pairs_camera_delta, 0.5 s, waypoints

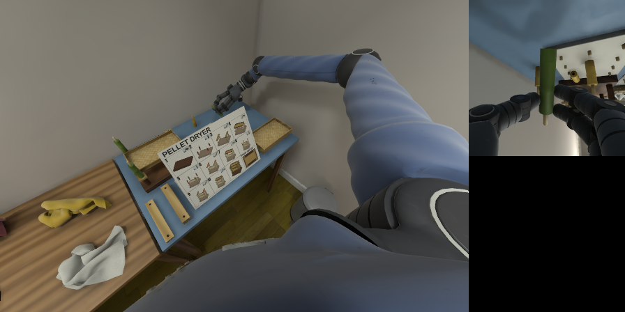R -110 -295 945, -79 57 23, 35 72 -60, 17, tips 0 -21 176, 15 18 178, -15 19 178. Base. Camera 1479, 0 -60 -80

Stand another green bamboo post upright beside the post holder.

position x=-8 y=+3 z=+8 rotation rx=-6.8 ry=-16.5 rz=+12.3 grip=-15 thumb thumb_x=+0 thumb_y=+8 thumb_z=-3 index index_x=+0 index_y=-7 index_z=-2 middle middle_x=+0 middle_y=-7 middle_z=-2 | base forward=+0 left=+0 turn_left=+0.0
